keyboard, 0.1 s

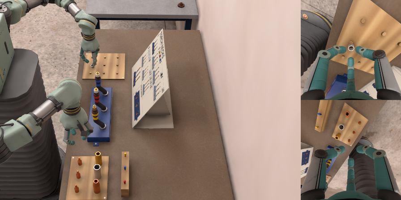R -233 1116 877, 0 100 0, -100 0 -3, 34, tips 0 -26 147, 22 13 146, -22 13 146. L -264 1321 1551, 0 100 0, 52 0 85, 29, tips 0 22 147, 19 -11 147, -20 -11 147. Base. Camera 1375, 2 72 69, 100 -3 0

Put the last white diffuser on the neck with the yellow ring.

-
